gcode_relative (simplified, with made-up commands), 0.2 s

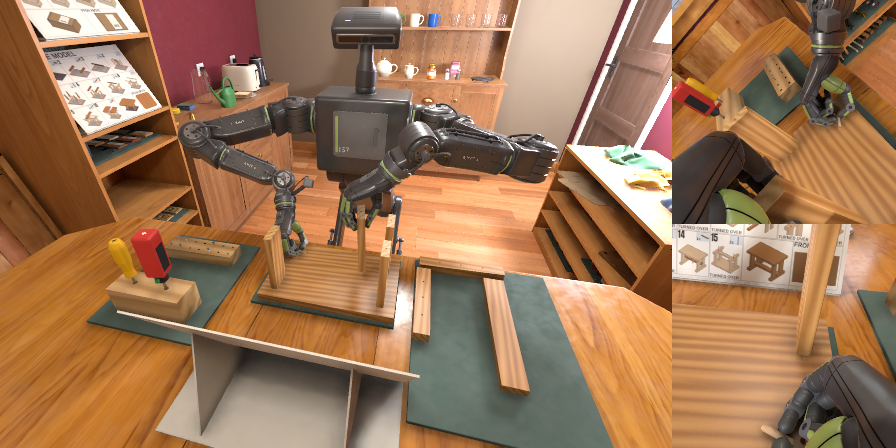R 364 -115 800, 11 50 -86, 97 -23 -1, 0, tips 18 33 106, 19 53 108, 6 43 74, -10 40 66, -21 39 59. L 430 68 983, 8 0 -100, -1 100 0, 11, tips 15 -33 124, 17 -60 126, 4 -59 126, -13 -57 120, -28 -54 109. Base. Camera 1055 164 1397, -81 -20 -56, -24 97 0

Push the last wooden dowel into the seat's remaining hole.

T1 G91 G1 X-0.1 Y-0.2 Z0.3
T1 M100 (thumb) 0.5 6.1 -1.4
T1 M100 (index) 0.2 0.6 -2.6
T1 M100 (middle) 0.3 -0.4 -3.5
T1 M100 (ring) 0.0 0.0 -3.2
T1 M100 (little) 0.5 0.1 -1.9
T2 G91 G1 X0.0 Y0.0 Z0.0 A0.0 B0.0 C0.0 S0.0
